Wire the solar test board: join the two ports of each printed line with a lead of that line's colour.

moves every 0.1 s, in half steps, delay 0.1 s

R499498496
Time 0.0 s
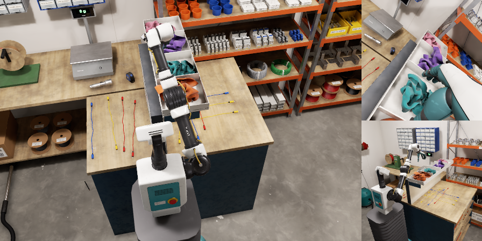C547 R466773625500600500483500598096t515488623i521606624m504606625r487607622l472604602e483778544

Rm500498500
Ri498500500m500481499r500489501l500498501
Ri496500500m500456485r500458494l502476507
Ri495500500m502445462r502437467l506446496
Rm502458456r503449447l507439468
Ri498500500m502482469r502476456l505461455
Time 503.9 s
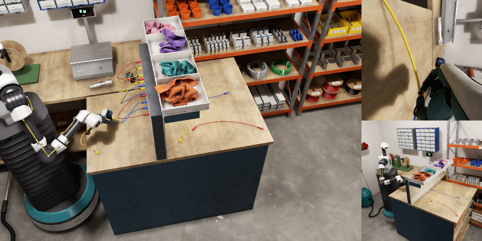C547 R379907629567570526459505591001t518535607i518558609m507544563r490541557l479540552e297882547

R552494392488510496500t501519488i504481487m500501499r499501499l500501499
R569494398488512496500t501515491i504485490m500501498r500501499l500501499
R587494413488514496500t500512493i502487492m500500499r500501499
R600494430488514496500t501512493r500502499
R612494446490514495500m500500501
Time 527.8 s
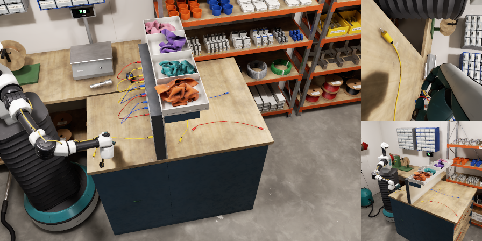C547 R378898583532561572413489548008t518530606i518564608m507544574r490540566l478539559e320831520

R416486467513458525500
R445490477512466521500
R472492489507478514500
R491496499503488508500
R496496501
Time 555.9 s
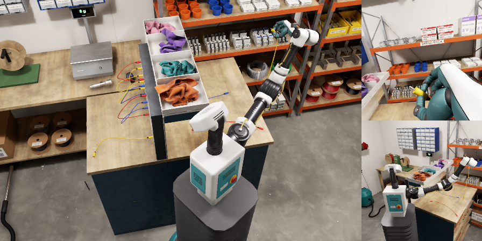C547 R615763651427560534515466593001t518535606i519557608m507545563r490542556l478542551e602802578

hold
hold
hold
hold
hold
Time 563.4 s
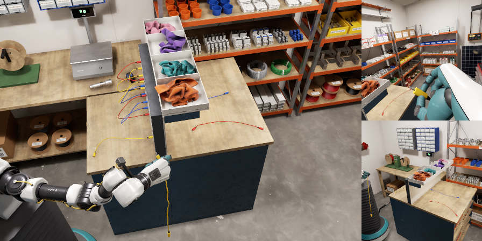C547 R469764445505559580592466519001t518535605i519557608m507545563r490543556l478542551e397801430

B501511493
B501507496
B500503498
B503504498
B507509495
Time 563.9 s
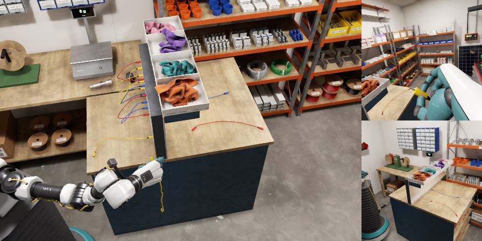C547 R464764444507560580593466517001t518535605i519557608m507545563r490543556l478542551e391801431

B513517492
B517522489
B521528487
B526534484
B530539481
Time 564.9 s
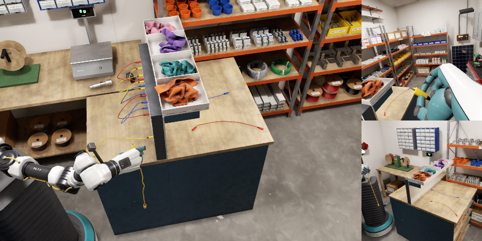C547 R445763459516559579594466507001t518535605i519557608m507545563r490543556l478542551e371802455

B545557472
B546558471
B547558471
B546558471
B546558471
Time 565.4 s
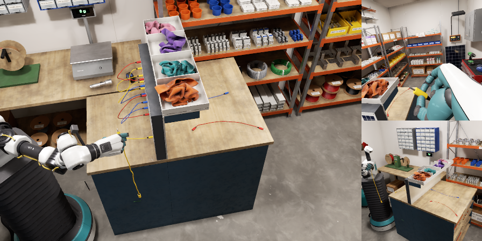C547 R430763475523560577594466498001t518535605i519557608m507545563r490543556l478542551e355801480

B544556472
B544555472
B541552474
B539550475
B535546477
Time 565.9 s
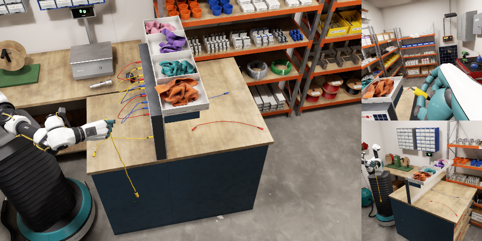C547 R414763496531560574593466487001t518535605i519557608m507545563r490543556l478542551e341801506

B532541480
B529538482
B524532484
B520526486
B517521489
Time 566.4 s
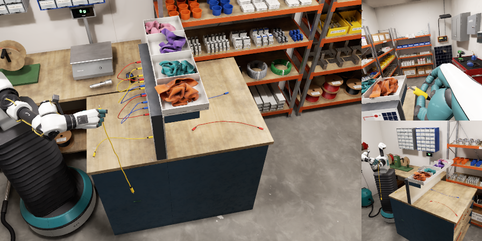C547 R405764511537560571592466481001t518535605i519557608m507545563r490543556l478542551e333801526

B512516493
B507510496
hold
hold
hold
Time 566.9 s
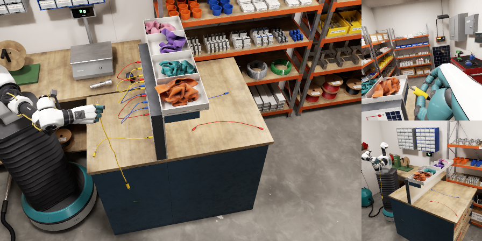C547 R402764516538560570592466478001t518535605i519557608m507545563r490543556l478542551e330801532

hold
hold
hold
hold
hold
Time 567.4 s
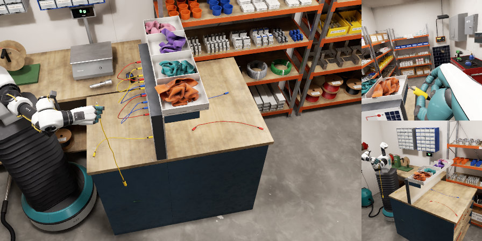C547 R402763515538560571592466478001t518535605i519557608m507545563r490543556l478542551e330802532

hold
hold
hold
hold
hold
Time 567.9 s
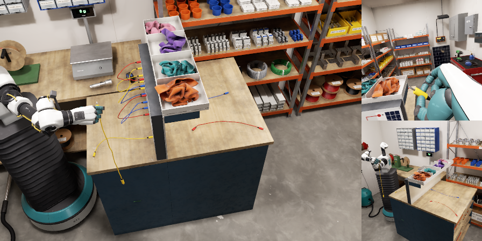C547 R402764515538560571592466478001t518535605i519557608m507545563r490543556l478542551e330801532

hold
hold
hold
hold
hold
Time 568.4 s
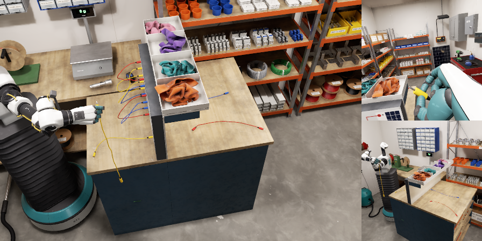C547 R402763515538560571592466478001t518535605i519557608m507545563r490543556l478542551e330801532

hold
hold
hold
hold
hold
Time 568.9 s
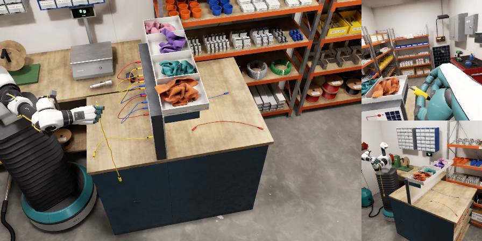C547 R402763515538560571592466478001t518535605i519557608m507545563r490543556l478542551e330801532

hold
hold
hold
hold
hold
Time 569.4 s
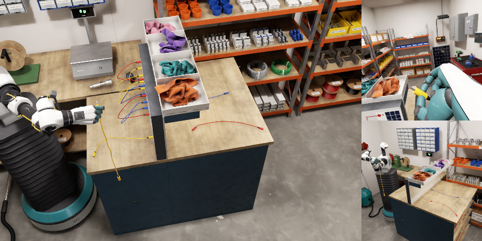C547 R402763515538560571592466478001t518535605i519557608m507545563r490543556l478542551e330801532

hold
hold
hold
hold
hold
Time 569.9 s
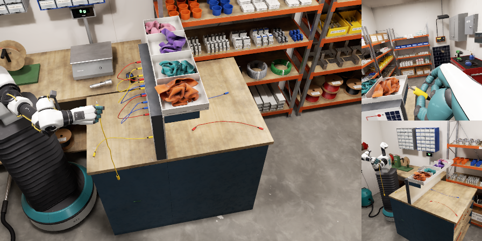C547 R402763515538560571592466478001t518535605i519557608m507545563r490543556l478542551e330801532

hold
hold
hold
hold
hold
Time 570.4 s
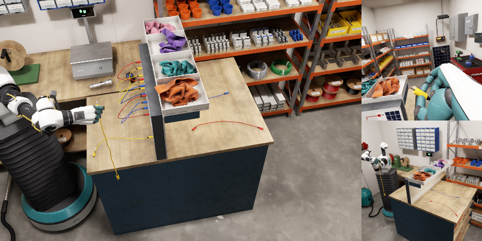C547 R402763515538560571592466478001t518535605i519557608m507545563r490543556l478542551e330801532

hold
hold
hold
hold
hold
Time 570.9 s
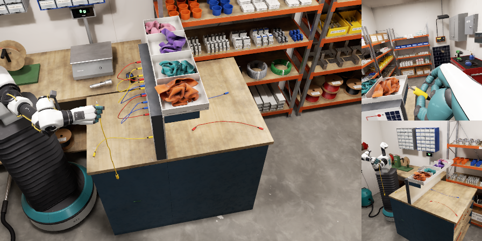C547 R402763515538560571592466478001t518535605i519557608m507545563r490543556l478542551e330801532

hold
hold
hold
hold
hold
R498498507496506506500
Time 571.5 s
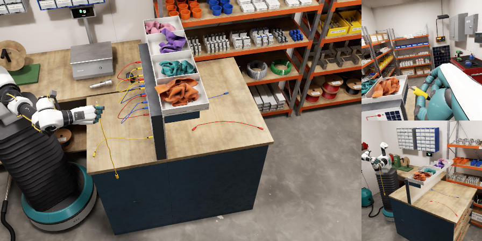C547 R402763515538560571592466478001t518535605i519557608m507545563r490543556l478542551e330801532

R500496513491514512500
R505492530486528520500
R510490545479540525500
R515490565477548523500
R519492582477550519500
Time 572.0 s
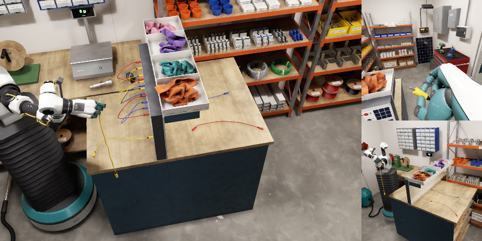C547 R404763520543573554589476461001t518535605i519557608m507545563r490543556l478542551e336799541

R517500600477554513500
R512510610478554504500
R500524617479552495500
R491536620483550489500
R478550621486548484500
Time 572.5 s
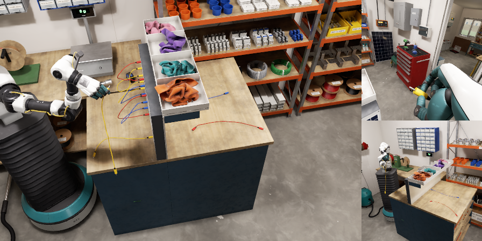C547 R407766545557581515563469428001t518535605i519557608m507545563r490543556l478542551e347809563

R467562619487546477500
R456572607490540474500
R449578599494538470500
R445576584496534472500
R446572573498530471500
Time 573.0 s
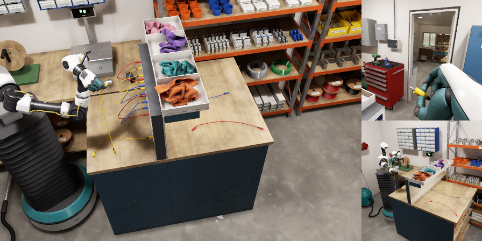C547 R398784572574566484523453415001t518535605i519557608m507545563r490543556l478542551e346838587

R452564560498528471500
R456558550498526471500
R466548540499526468500
R474540533500528466500
R488538538501518478500
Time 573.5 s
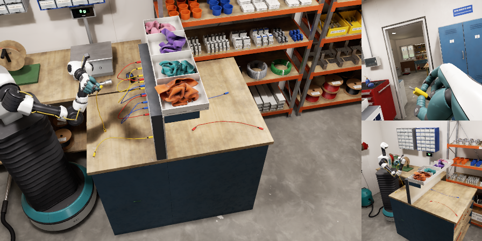C547 R387799584582544463487451413001t518535605i519557608m507545563r490543556l478542551e331862602

R503542548502506495500
R510546558502498506500
R512548564502494510500
R513554572502492512500
R512558579504492516500
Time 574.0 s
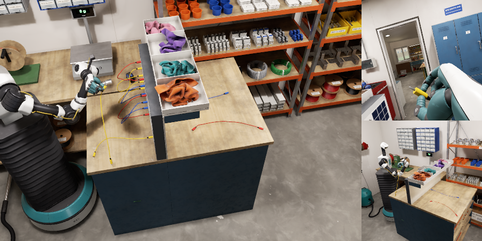C547 R389810596582542461483453414001t518535605i519557608m507545563r490543556l478542551e321869612

R512564587505490519500
R513568593506486523500
R513574595508484527500
R515580594509484531500t503513493i502488493
R519586589509484531500
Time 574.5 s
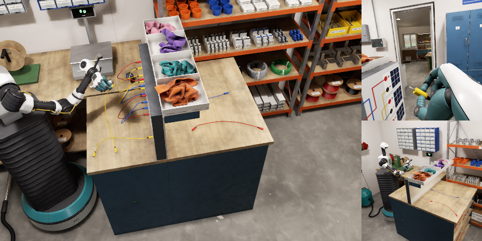C547 R393831622575561472502456410001t518535605i519557608m507545563r490543556l478542551e311870626

R521590582509486531500
R518594574509488531500
R517598570508488529500i496488492
R511604564508488527500
R503608561508490527500
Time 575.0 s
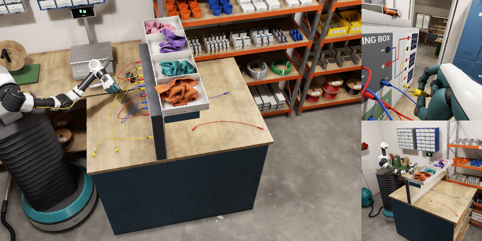C547 R398858643557580485524466409000t518536605i523556608m507545563r490543556l478542551e307867633

R493610556507492525500
R485612552507492525500
R475614548507492525500
R464612543507494525500t501513494i501486492
R454610536505494526500
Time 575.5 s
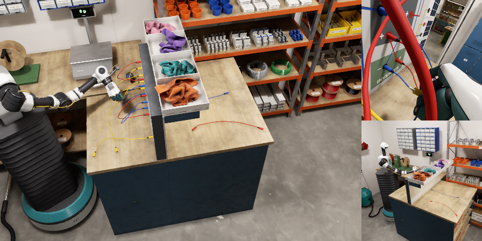C547 R395886656540591493535477409000t518536605i521557608m507545563r490543556l478542551e305866636

R446608532503494526500
R441608530504494528500
R441604526503494531500
R458582519501496527500
R484552514501498519500
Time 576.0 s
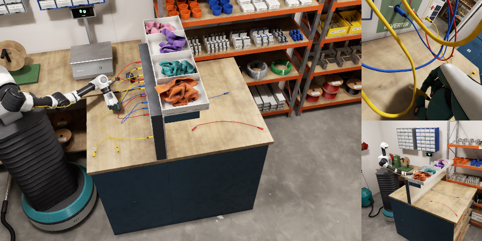C547 R379918665513599497545491411001t518535606i518556608m507545563r490543556l478542551e300867637

R500520506502498510500
hold
R498498501
hold
hold
